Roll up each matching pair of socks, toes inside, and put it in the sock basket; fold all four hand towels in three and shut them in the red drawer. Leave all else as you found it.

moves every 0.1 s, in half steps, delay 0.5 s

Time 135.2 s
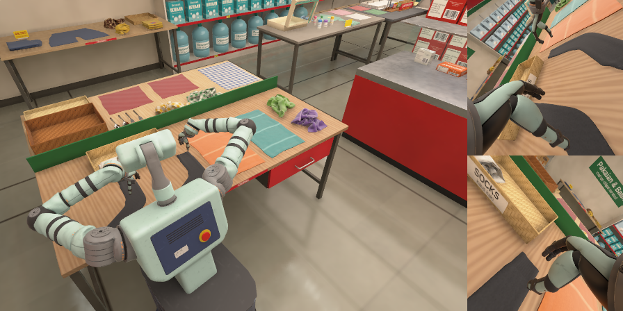C540 R433747557500600500435500576051t513508605i517571605m504571606e518688514 L386743477500600500490500400081t513510603i518411604m503410605e330711403

R475498480 B498486501
R474496478 B499485500
R474494478 B499484500
R473496479 B499483500
R473496479 B499483500
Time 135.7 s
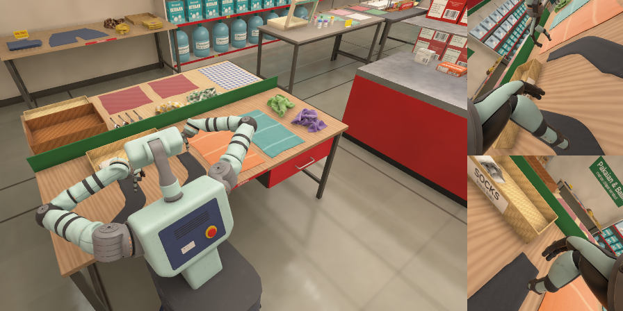C540 R433747557500600500435500576051t513508605i517571605m504571606e519688520 L392743481500600500490500400081t513510603i518411604m503410605e335711407

R473496479 B498484500
R474496478 B498484500
R472496476 B499484500
R473498479 B499484500
R473498479 B499484500
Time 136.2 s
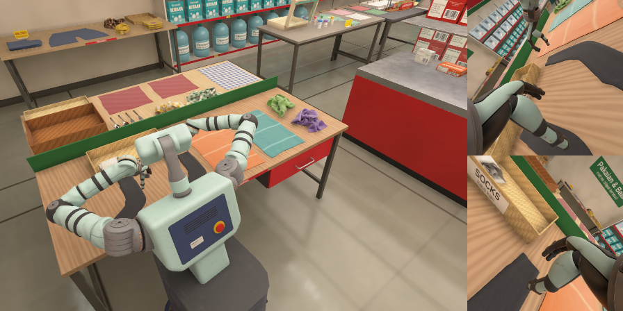C540 R433747557500600500435500576051t513508605i517571605m504571606e521689527 L399743486500600500490500400081t513510603i518411604m503410605e342711412

R476496479 B499485500
R477494480 B499485500
R477496480 B498486501
R478496483 B499487501
R480496484 B499488500
